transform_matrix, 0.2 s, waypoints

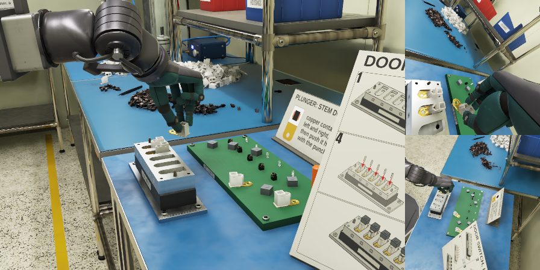R 637 -80 121, 22 1 -98, 71 69 16, 10, tips 15 36 121, 23 61 122, 6 60 123, -8 29 67, -17 31 59. Base. Camera 420 -818 368, 31 89 -34, 94 -34 -4
matrix: -0.673 0.708 0.217 0.637 0.726 0.688 0.005 -0.080 -0.146 0.161 -0.976 0.121; gripper: 0.010; thumb: 0.015 0.036 0.121; index: 0.023 0.061 0.122; middle: 0.006 0.060 0.123; ring: -0.008 0.029 0.067; little: -0.017 0.031 0.059
base: 0.000 0.000 0.000

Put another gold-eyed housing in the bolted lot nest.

matrix: -0.895 0.398 0.202 0.625 0.426 0.897 0.120 -0.086 -0.134 0.193 -0.972 0.111; gripper: 0.000; thumb: 0.016 0.041 0.120; index: 0.023 0.059 0.122; middle: 0.006 0.055 0.121; ring: -0.009 0.029 0.065; little: -0.016 0.031 0.059
